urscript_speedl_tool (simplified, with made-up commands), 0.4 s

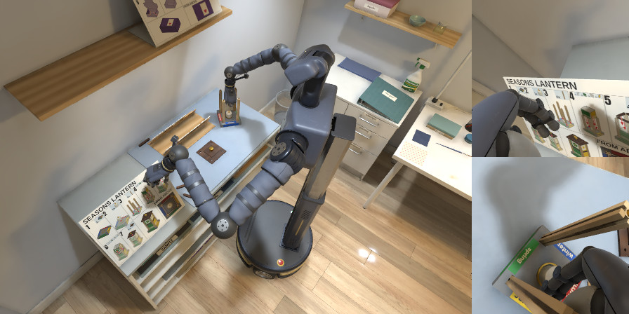R 16 1300 1427, -18 89 41, 23 44 -87, 1, tips 14 36 125, 23 52 125, 6 51 125, -10 43 56, -22 42 51. L -283 1086 688, 0 100 0, 99 0 12, 37, tips 15 -21 125, 24 -73 126, 6 -73 126, -10 -40 66, -21 -39 60. Base. Camera 1415, 3 79 61, 100 -4 0

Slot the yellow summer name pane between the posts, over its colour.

right: speedl(in_tool([-0.002, -0.010, -0.020, 0.00, 0.00, 0.00]), a=5)
right: rq_move(220)
right: set_thumb([0.002, -0.028, 0.002])
right: set_index([0.000, 0.021, -0.001])
right: set_middle([0.001, 0.027, 0.003])
right: set_ring([0.000, -0.002, 0.003])
right: set_little([0.000, 0.000, 0.000])
left: speedl(in_tool([0.000, 0.000, 0.000, 0.00, 0.00, 0.00]), a=5)
left: rq_move(155)
left: set_thumb([0.000, 0.000, 0.000])
left: set_index([0.000, 0.000, 0.000])
left: set_middle([0.000, 0.000, 0.000])
left: set_ring([0.000, 0.000, 0.000])
left: set_little([0.000, 0.000, 0.000])
set_base([0.000, 0.000, 0.000])
